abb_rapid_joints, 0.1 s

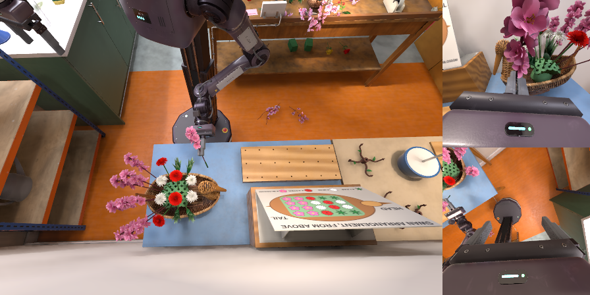R joints -18 146 48 112 -79 54 151, 401 -192 536, 0 -1 -100, 0 -100 1, 110. L joints -27 26 -35 106 63 -1 6, 418 282 159, 92 37 -12, 33 -91 -26, 2. Torso joints 921. Base. Camera 659 493 960, -34 -16 -92, -39 92 -2
T_ROB_R: MoveAbsJ [-17.5,146.3,48.2,112.0,-78.8,53.6,151.2], vmax, fine, tool0;
T_ROB_R: g_MoveTo 110.0;
T_ROB_L: MoveAbsJ [-27.0,26.4,-35.2,106.0,62.7,-0.5,5.5], vmax, fine, tool0;
T_ROB_L: g_MoveTo 2.4;
Set_torso [921.0];
Set_base [0.0,0.0,0.0];

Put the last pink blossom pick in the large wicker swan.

T_ROB_L: MoveAbsJ [-23.2,21.8,-40.1,104.7,62.6,1.3,-3.9], vmax, fine, tool0;
T_ROB_L: g_MoveTo 0.4;
Set_base [0.0,0.1,0.0];
